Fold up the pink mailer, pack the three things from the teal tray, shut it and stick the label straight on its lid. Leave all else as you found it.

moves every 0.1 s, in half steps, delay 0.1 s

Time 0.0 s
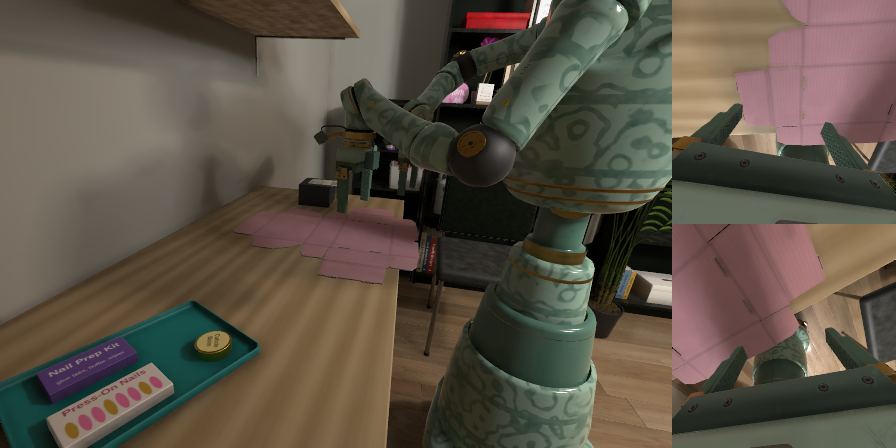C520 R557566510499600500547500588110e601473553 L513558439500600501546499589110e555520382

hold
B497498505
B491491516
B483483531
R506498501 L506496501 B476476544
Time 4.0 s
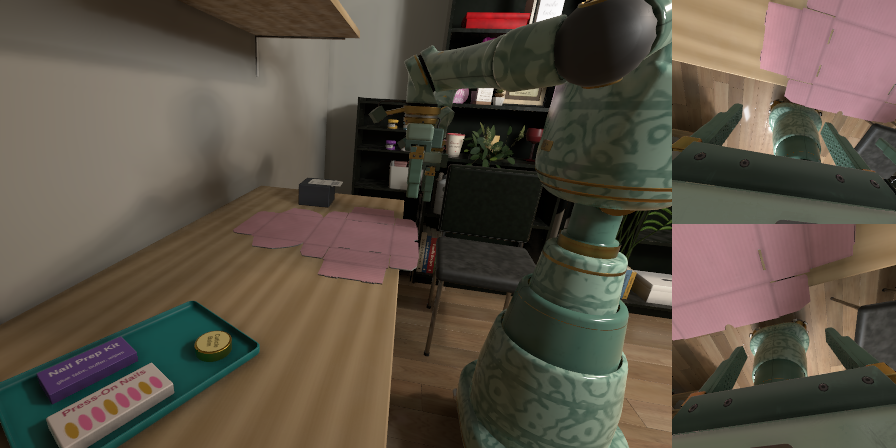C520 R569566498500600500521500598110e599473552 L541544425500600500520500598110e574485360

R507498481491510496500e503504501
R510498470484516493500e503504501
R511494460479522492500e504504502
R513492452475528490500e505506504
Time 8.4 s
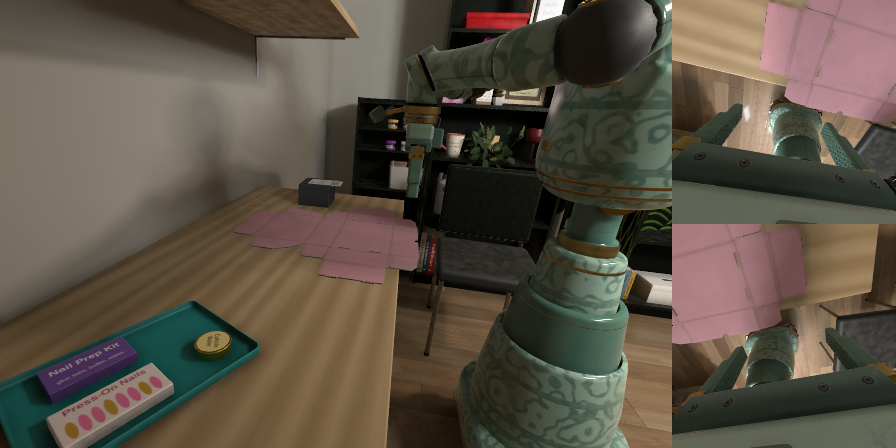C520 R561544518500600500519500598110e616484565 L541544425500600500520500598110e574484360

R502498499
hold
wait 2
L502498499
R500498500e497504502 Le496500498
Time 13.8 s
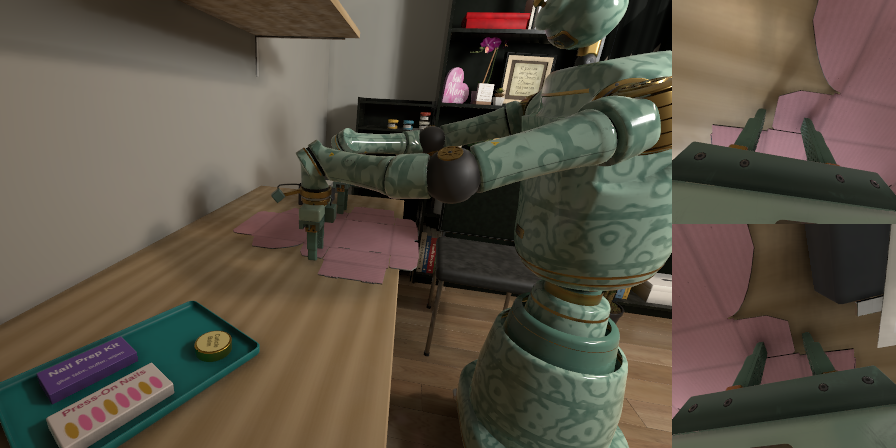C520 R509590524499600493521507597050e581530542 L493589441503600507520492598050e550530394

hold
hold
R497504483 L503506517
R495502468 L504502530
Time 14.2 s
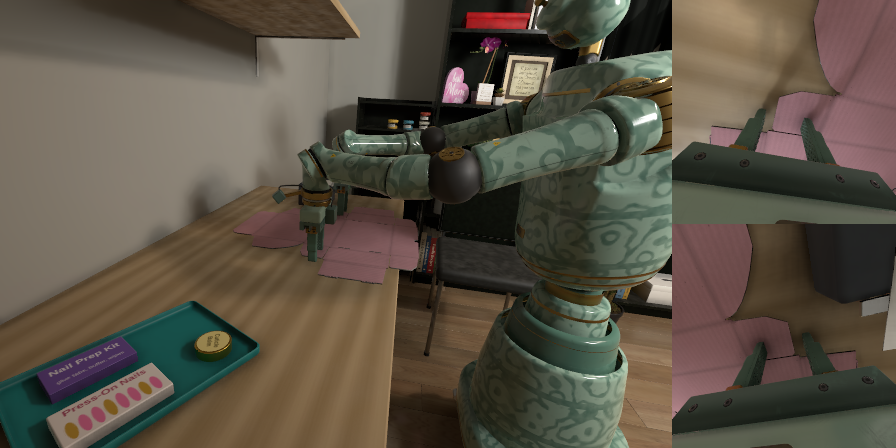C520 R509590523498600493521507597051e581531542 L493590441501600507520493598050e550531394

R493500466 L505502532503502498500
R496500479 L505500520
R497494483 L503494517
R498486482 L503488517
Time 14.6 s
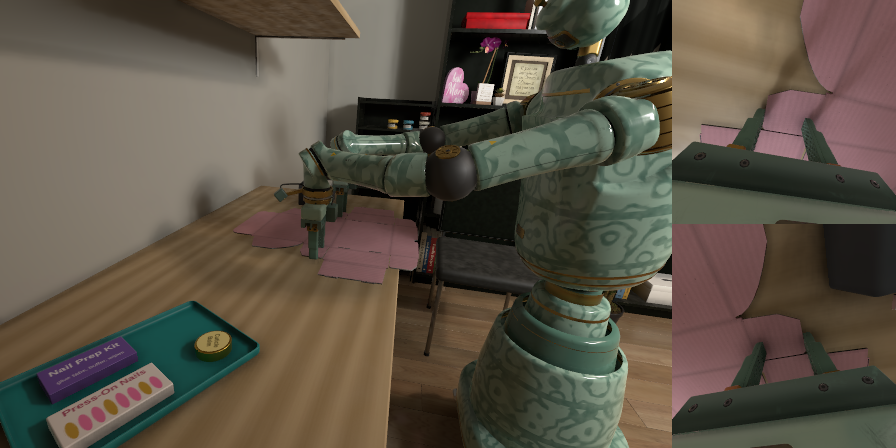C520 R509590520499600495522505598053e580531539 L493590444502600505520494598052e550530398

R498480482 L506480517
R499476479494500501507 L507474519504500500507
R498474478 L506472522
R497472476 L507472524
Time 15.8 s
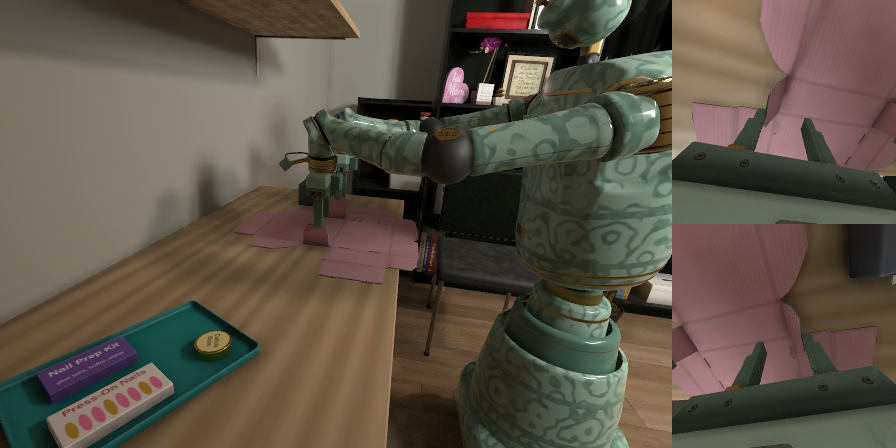C520 R506573508497599486521514597051e577524537 L496572456503599514520485597051e548524400

R489512448470500504500 L512512554531500493510
R488522451468500505500 L512522549532500492500
R490534457468500505500 L509540541531500490491
R493544466470500504500 L508552532528500492500
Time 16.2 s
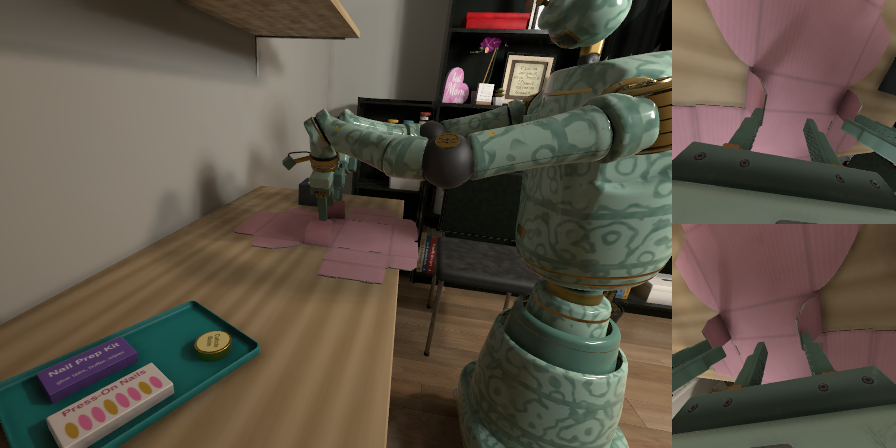C520 R504574498492594466520535592050e577527536 L498572466507594534520465591060e549526401

R494532471475500506500 L509536530525500494500
R499532479484500505500 L509532518517500497500
R500534488492500502500 L505534511509500499500
R499528494 L500528504
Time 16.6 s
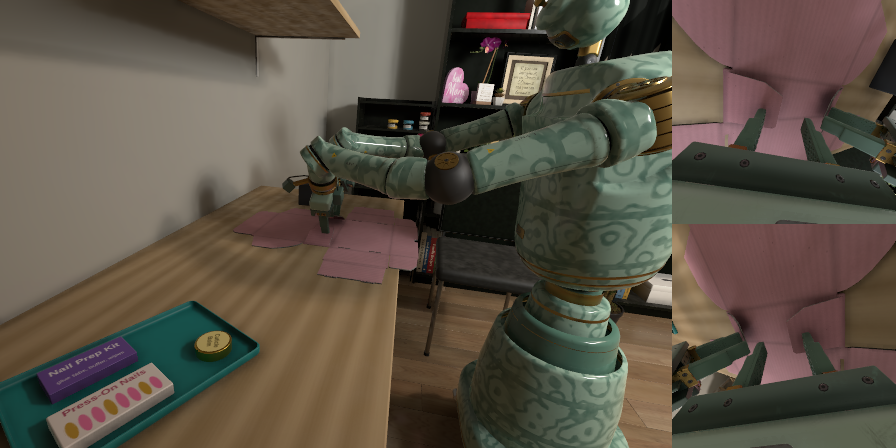C520 R503582492490587452518549585050e579534534 L499582472511587548518450585050e552534403

R502516499 L501514502
R504498502503500501500 L501500497497500499500
R505462516520500495500 L497462483480500503500
R511420533539500490500 L497420464460500508500
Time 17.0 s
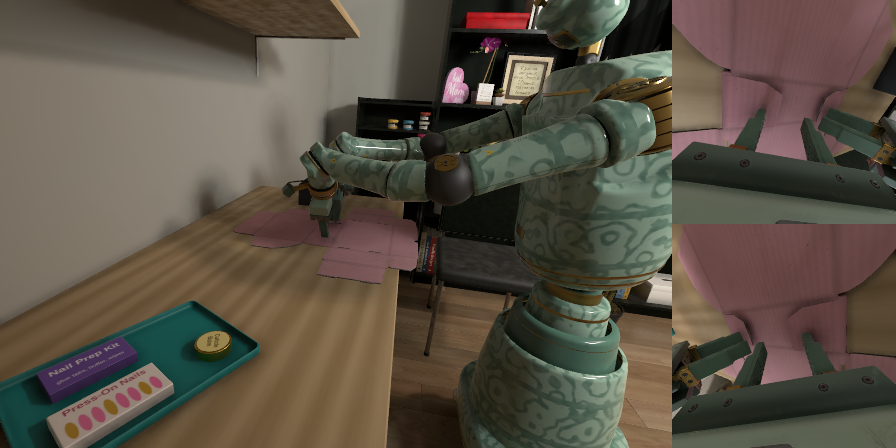C520 R503584492490588454519547586050e579535533 L499583472511588546518453586050e552534404

R530412545546500491500 L510412447455500511500
R552434550543500490500e502454546 L527432434457500510500
R578468543528500492500 L553468430471500506500
R604496535514500496500 L577496427485500502500
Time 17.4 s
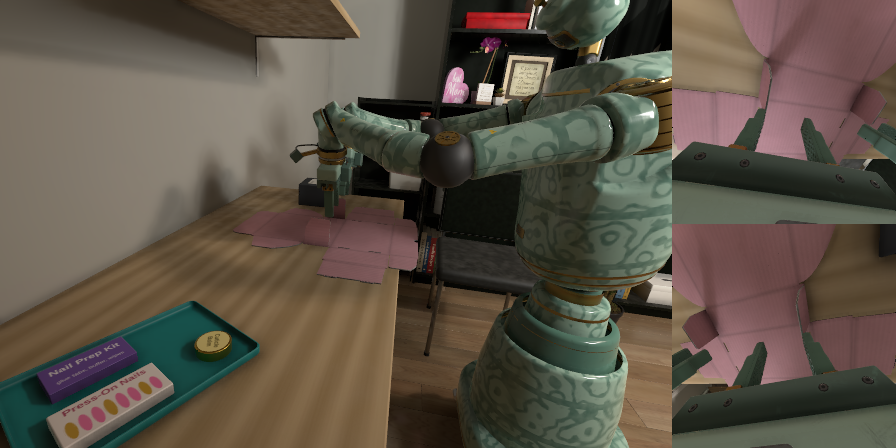C520 R511568502496598483521518596050e578525539 L503567460503598518521482596050e548525398

R616510528507500496500 L593510426493500500500
R617512527507498496500 L596512427494500499500
R616512528507498496500 L596512427493500497500
R613516527505500497500 L593514429492500498500
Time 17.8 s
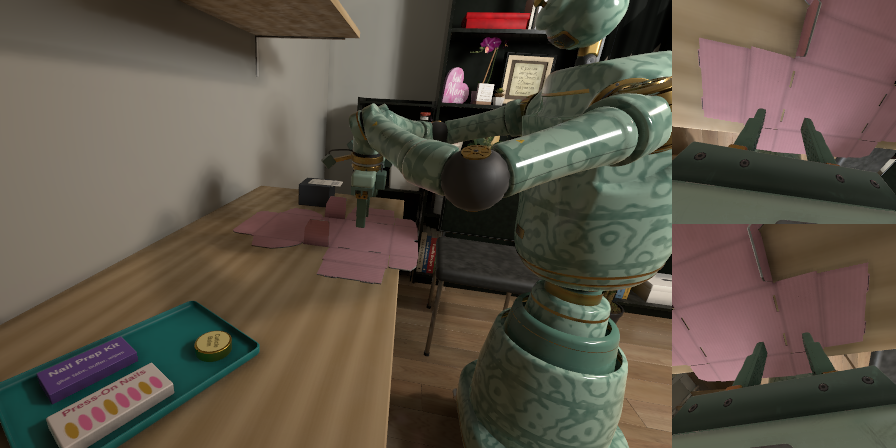C520 R535570508497599489521512597050e589527559 L522570444502599512521487597050e552528376

R605530525504500495500e560516552 L585530436493500500500
R590548520504500495500e558528537 L574548445494500499500
R556572510e544542515 L546572465
R523584503 L520584487
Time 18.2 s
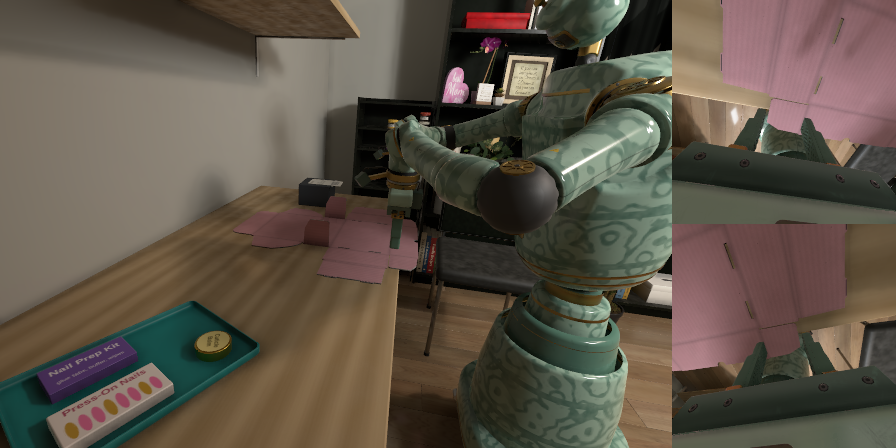C520 R555578513498600492521508597050e602531571 L538578431501600508520492598050e559530359

R506568499 L506568499
R502538499 L501538502
R502514499 L503514501
hold
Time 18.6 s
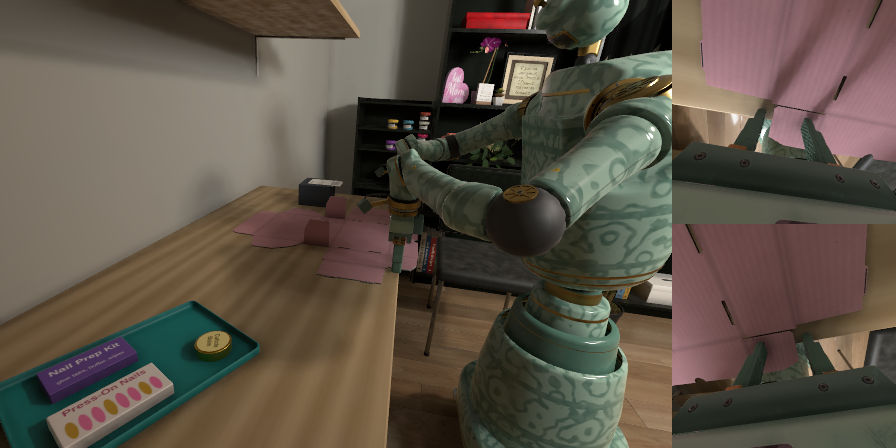C520 R556590513498600492521508597050e606538570 L539590431502600508520492598050e564538358

L503506501
hold
R501504497
R498504489 L502504511
R496502482 L501502521
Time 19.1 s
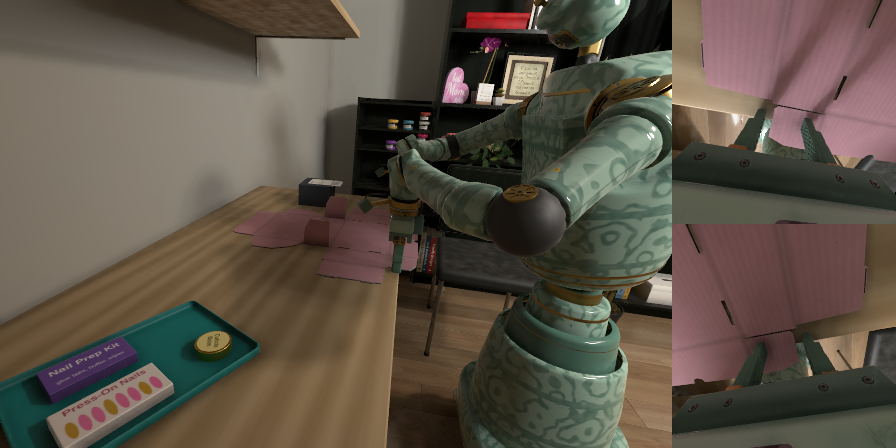C520 R556590513498600493521507597051e606538569 L539590431501600507520493598050e563538359

R494502478 L502502522
R494500483 L501500516
R495494489 L502494511
R498488489 L502488511
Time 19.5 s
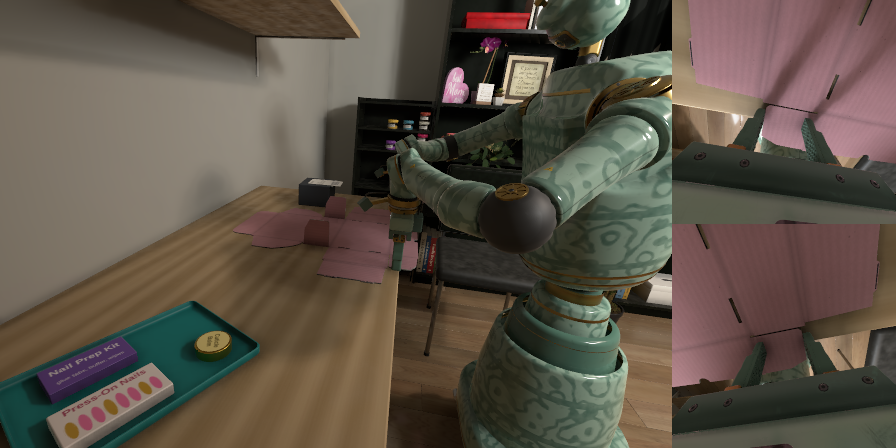C520 R556590510499600494522506597053e604539568 L540590434502600506520493598052e562538362

R500480488 L505480511
R501476486 L506476513
R499474484 L505474516
R497474480 L506474517
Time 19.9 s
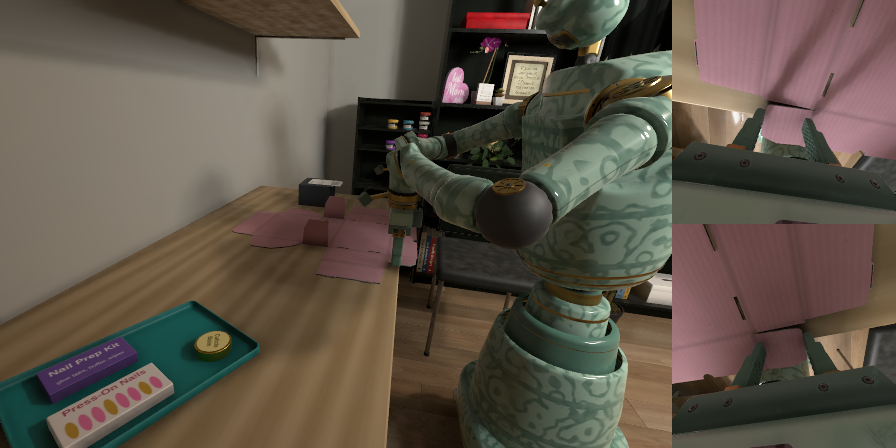C520 R555587510499600494521506597053e603537568 L539587434502600506520494598053e561536362

R497472476 L506472522
R498472473496498500507 L509472525
R497474469492498502500 L509474530508500498500
R494476464489500502500 L510476536511500498500
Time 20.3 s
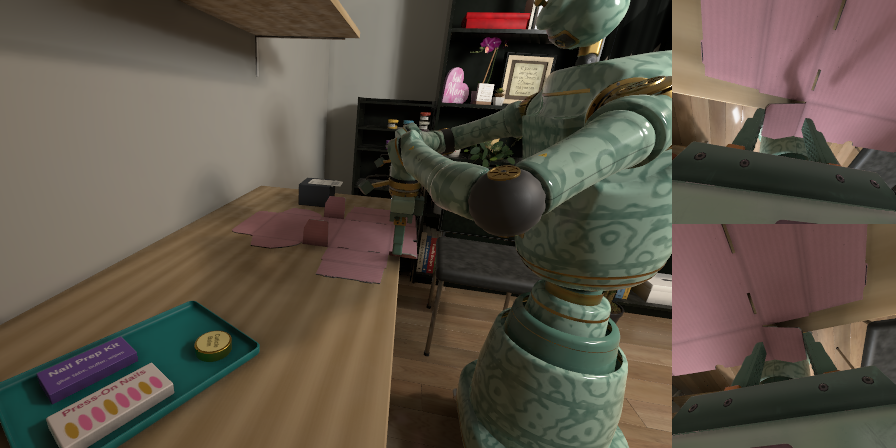C520 R555581507499600495521505598053e599533567 L540580437502600506520494598053e558532364

R493478458485500502500 L511478540515502498500e497510514
R492482453480500503500 L511484545518502496500
R492490449477498505500 L512490549522500494500
R491498447473498505500e509536488 L514498553526500493500
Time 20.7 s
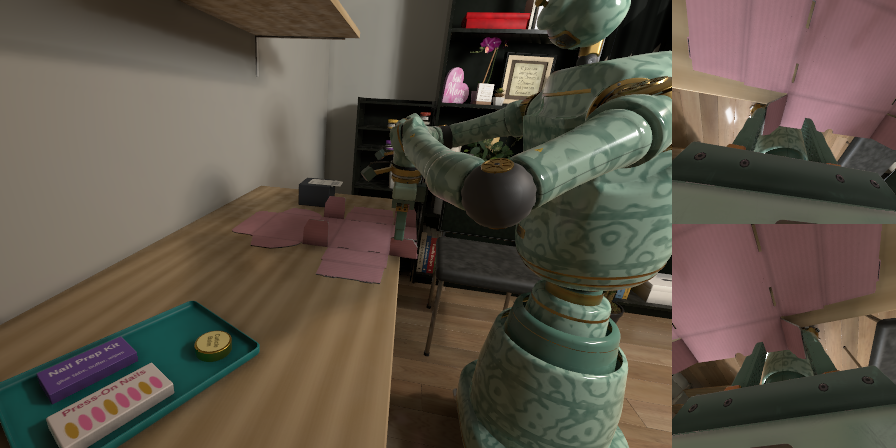C520 R553574500497599488521512597052e596531565 L541574443502599512520487597052e556531367

R491510447468500505500e519550488 L514510553531500493500
R492520449465500505500e526558489 L513522551534500491500
R492534456467500504500 L510536543531500490500
R494546464469500503500 L508548535528500492500
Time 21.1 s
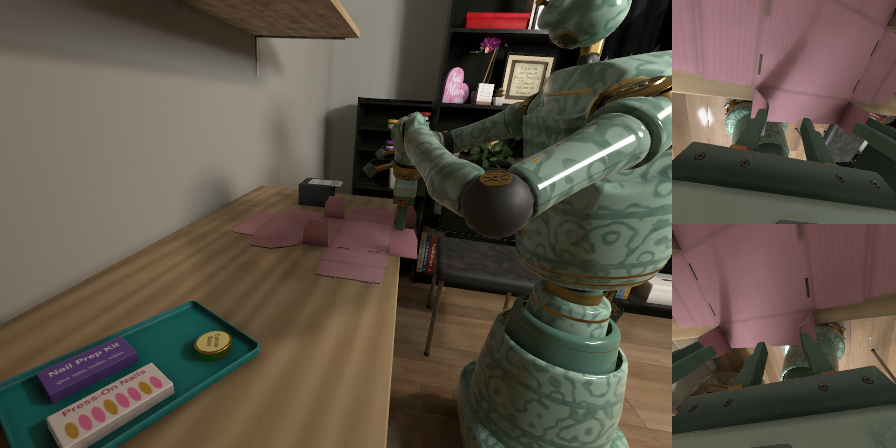C520 R551572489492595469519532593048e598537563 L544571455506594532520467592048e558537368

R494534471475500506500 L506534529525500494500
R499534479484500505500 L509534518517500497500
R500534488491500501500 L505534511511500498500
R499528494496500500500 L501528506
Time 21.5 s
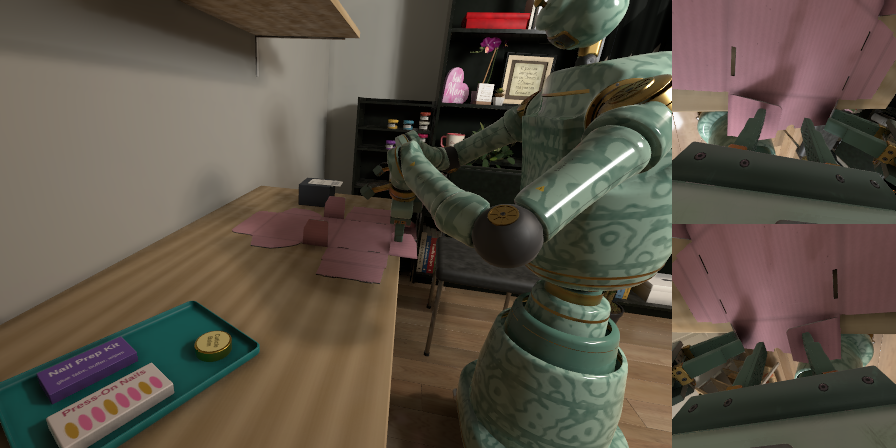C520 R550581483490588453518548586050e604548560 L545581461511587547518452586050e565547368

R501514497 L501514502
R501498502503500501500 L501500497497500502500
R505462516520500495500 L497464483480500503500
R508422535537500491500 L491424466464500506500
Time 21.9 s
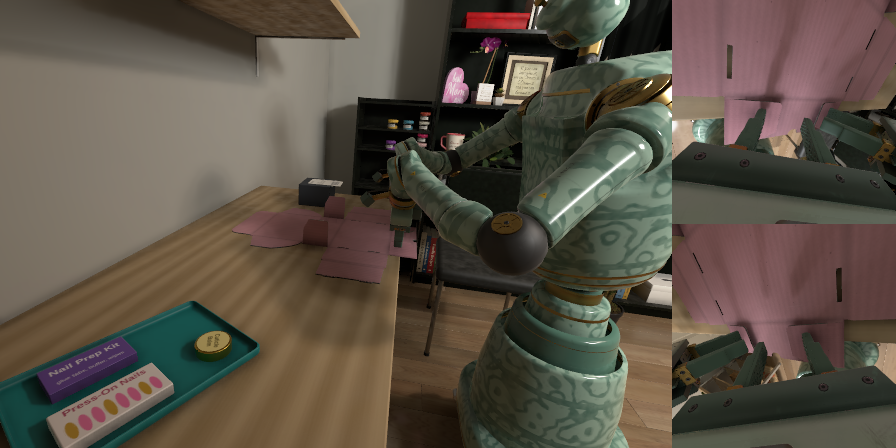C520 R550585483490587452518549585050e605550559 L545584461511587548518451585050e566549368

R506416555544500492500 L482414448455500511500
R502434572543500490500 L473432432457500510500e455408507
R492466590531500493500 L456464421470500504500e484444482
R480494601516500495500 L440494415483500503500e506476461
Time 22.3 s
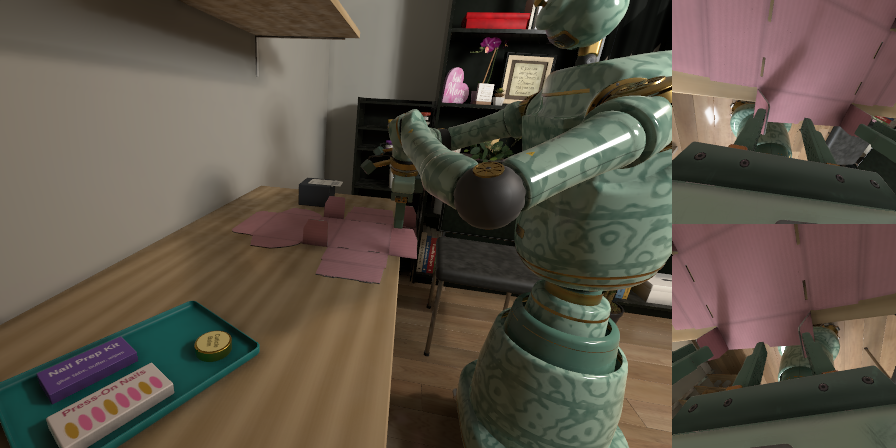C520 R550569494495598479520521596050e594531563 L542569451504598521520478596050e555531370

R476508606508500498500 L435508413491500501500e517492455
R476512606506500499500 L435512413493500500500e519496458
R476514606506500499500 L437514412492500502500e518498465
R476518602508500498500 L436516415492500502500e517502471
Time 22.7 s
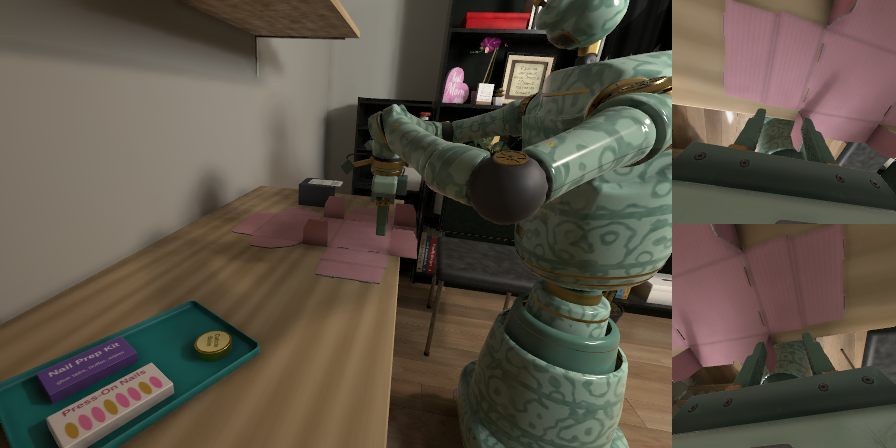C520 R545570517498599487521513597050e600527571 L528569432504599513520487597050e558528361

R479534592507500500500 L441532423494500501500
R482550574506500501500 L452552438494500501500
R489570544 L474570465
R496580512 L494580490
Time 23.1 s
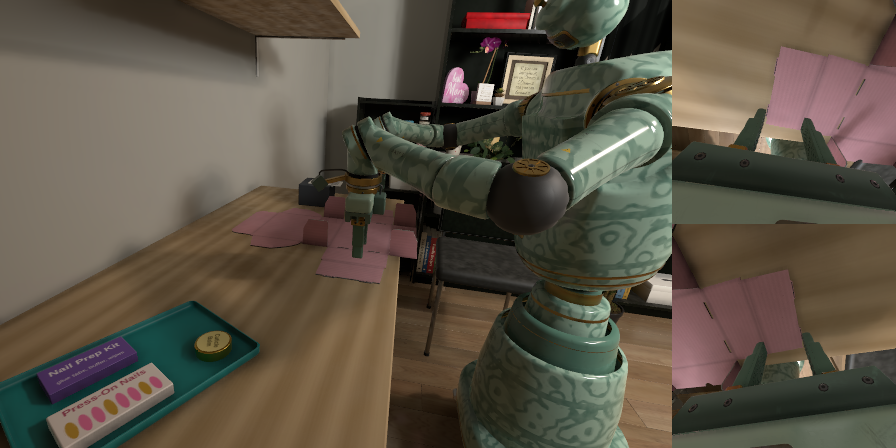C520 R541577537499600492521509597050e606530574 L515577415503600508521491597050e561530356

R499564498 L501564502
R500538496e504526488 L501536502
R502516496 L501516502
R502508496500500500500
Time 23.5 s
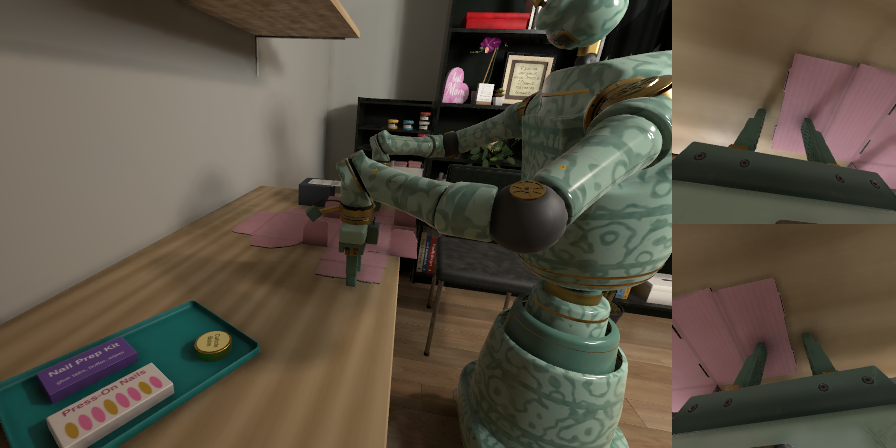C520 R540590539498600492521508597051e607537571 L514590414503600508521492598050e563536358

hold
hold
R497504483 L503504517
R492502472 L504502533
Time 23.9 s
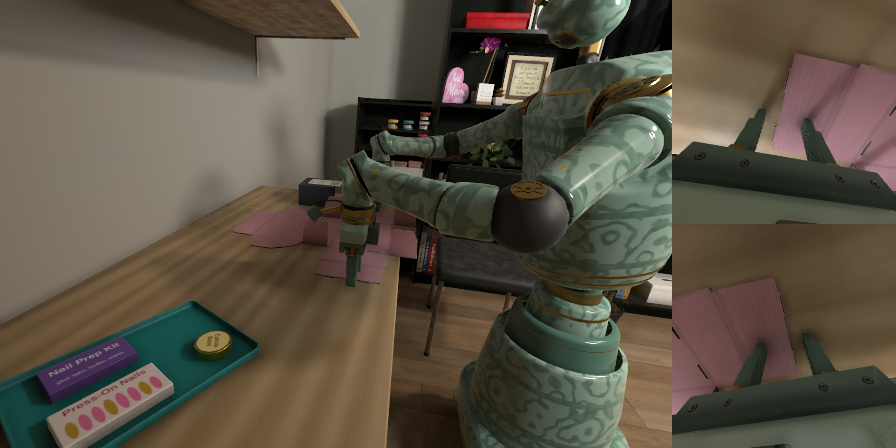C520 R540590539498600493521507598050e607537571 L514590414502600507521493598050e563536358

R491502470 L505502535
R493500476 L503500524
R497494483 L503494517
R498488489 L502488511
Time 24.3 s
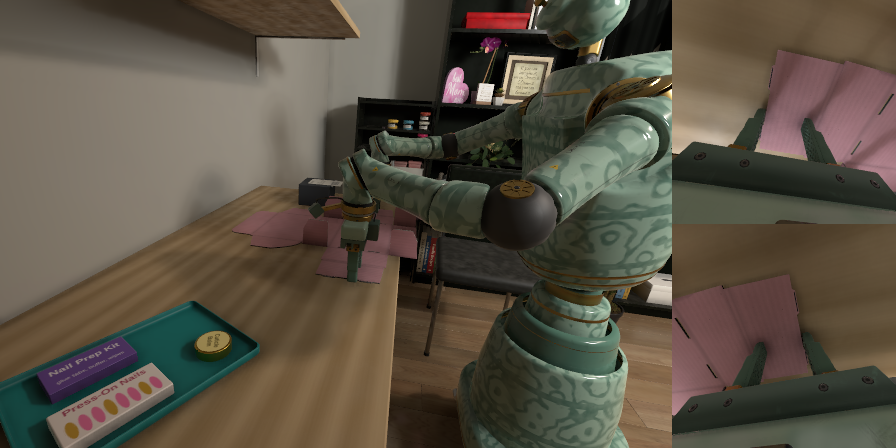C520 R539590534499600494521506597052e605537569 L514590419502600506520494598051e561537361

R499480487 L505480511
R499476484 L506476513
R498474482 L505474516
R497474480 L504474518
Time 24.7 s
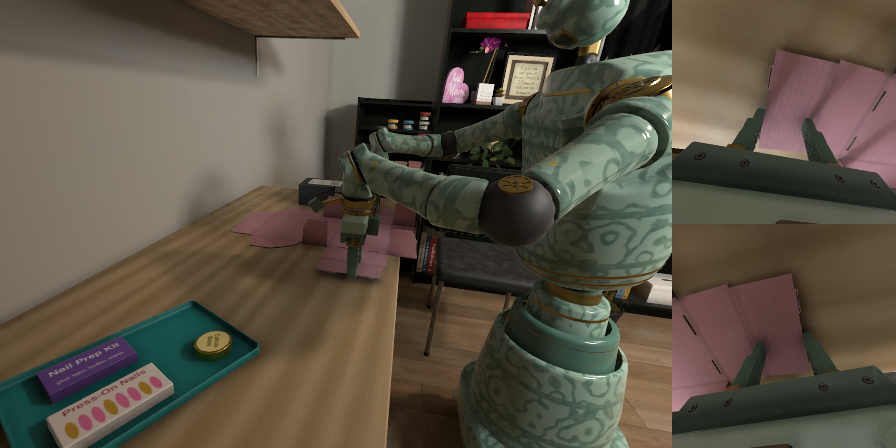C520 R538587534499600494521506598053e604535569 L514587419502600506520494598053e561535361

R497472476 L506472522
R496472474 L507472526
R495472468 L508472532
R493474462494500501500 L510474536506500499500
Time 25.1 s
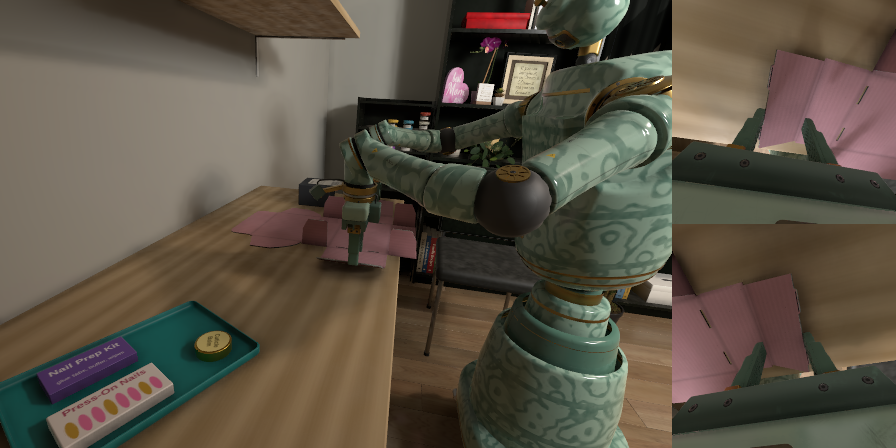C520 R538581532499600494521506598053e602532569 L515580422502600506520494598053e559532362

R492476456491500501500 L510478543509500499500
R491480451489498502500 L513482548511502498500
R492490449489498502500 L513490551512502497500
R491496451488500503500 L513498548512502497500
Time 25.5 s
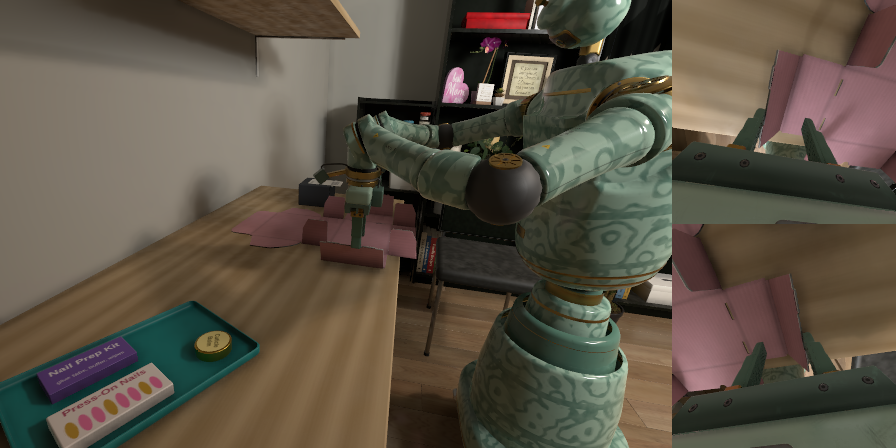C520 R536574525498600492521508597052e598529567 L516574428502600508520492598052e556529365

R495504465 L508504532510500496500
R499512487494498499483 L503512512505500497483
R505530511499498498500 L500532488499500498500
R508552528503500498481 L496552470496502500473e516532488
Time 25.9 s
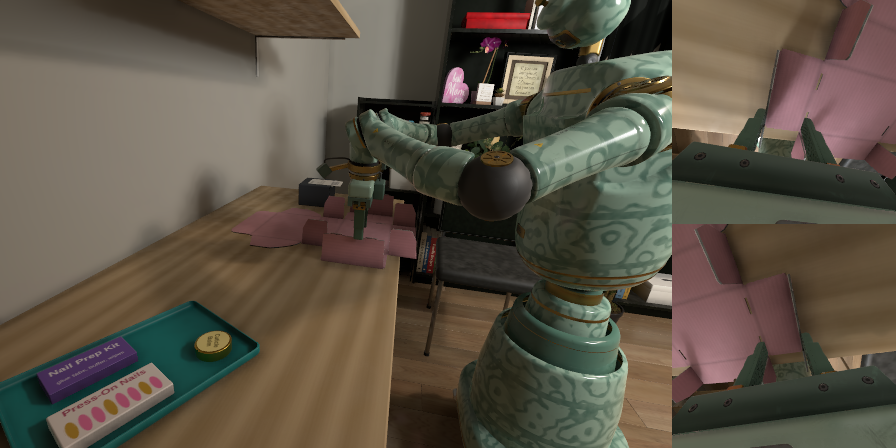C520 R535573519497599488521512597035e596529565 L517572434502599512520488597043e555529367

R507576526504500495500 L497576472494500499500
R504596514504500495500 L498598482495500496500
R486508497499500498500 L488508507501500497500
hold
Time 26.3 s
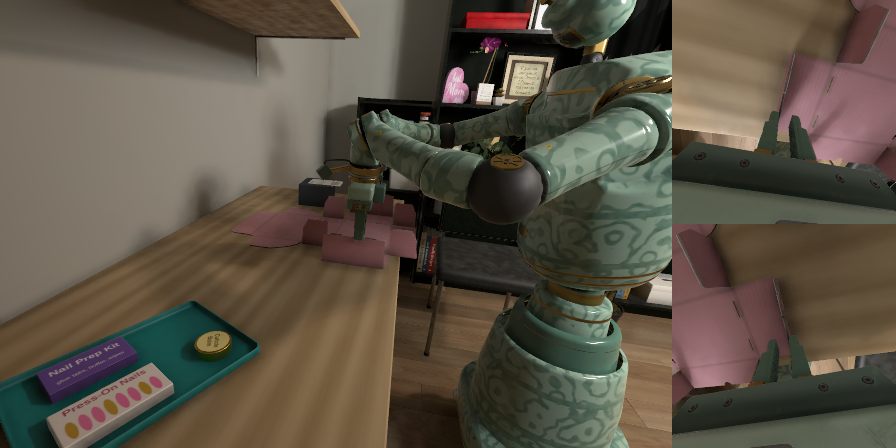C520 R536573524496600491521509597016e597529567 L517573430500600510521490597016e556530366

L493510504503500501500
hold
hold
L504510502
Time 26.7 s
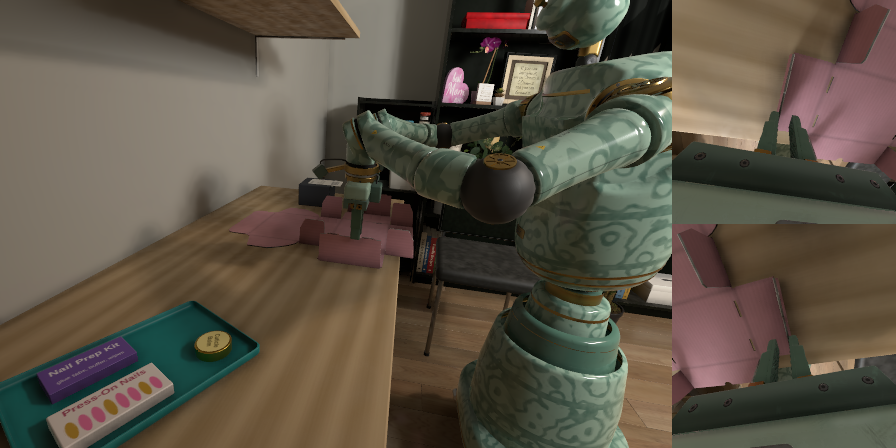C520 R534573524496600491521509597016e597529567 L515573430500600510521490597016e556529366

R505512511497500499540 L500512488501500497540
R508514544498500497540 L489514460498500497540
R510530558498500497540 L486530447498500497540
R506552541499500498540 L489554460499500498540
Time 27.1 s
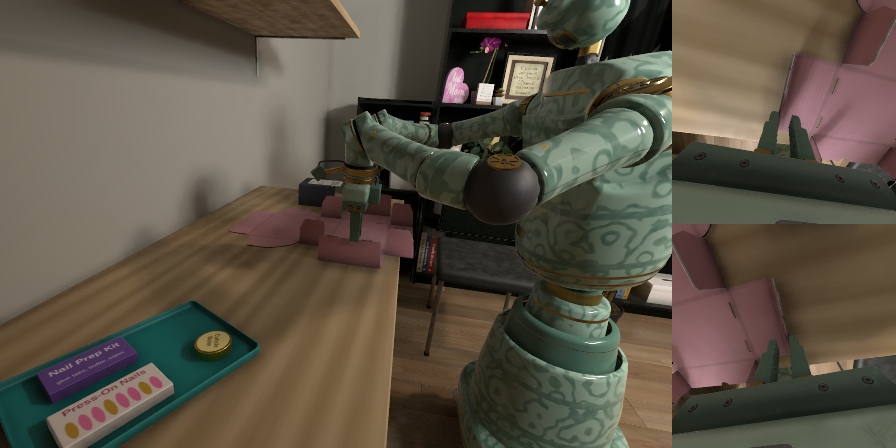C520 R535574528497600491521510597016e599529569 L514573426501600509521491597016e557529364

R506562522499500498540 L497564476500500500539
R504546510499500498540 L499546487
R501522506500500500517 L500522493
L501508497
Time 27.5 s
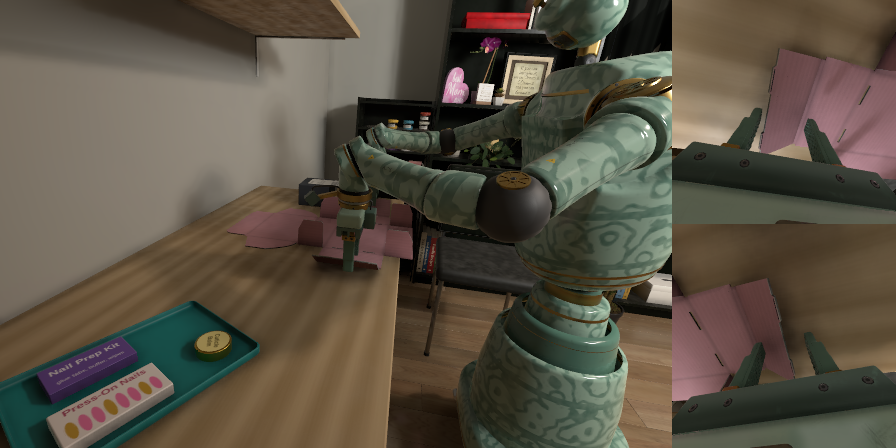C520 R536585535499600490521510597057e603534570 L512584420502600509521491597060e560534361

R502502499
hold
hold
hold
R495488477501500502495 L501494506500500500495
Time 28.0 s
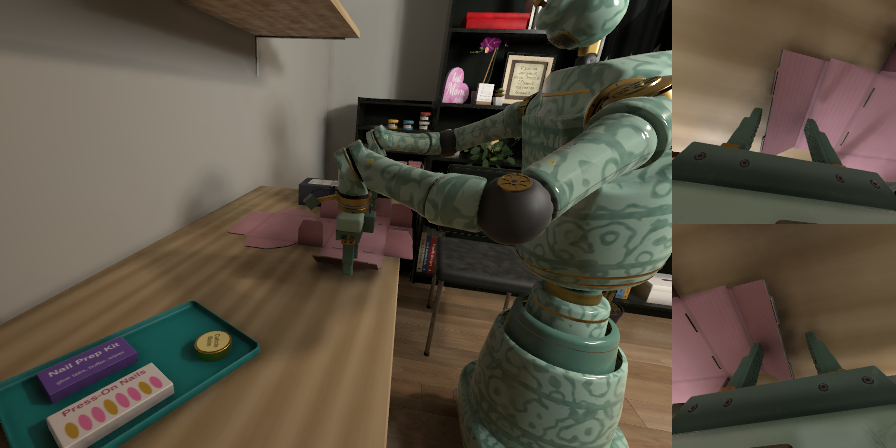C520 R536586535499600490521510597060e603534570 L512585420502600509520491597060e560535361

R490476457503500501490 L500490512500502500490
R490478461503500501500 L501488513
R495488477 L502488515500500500500
R497488480 L504480526
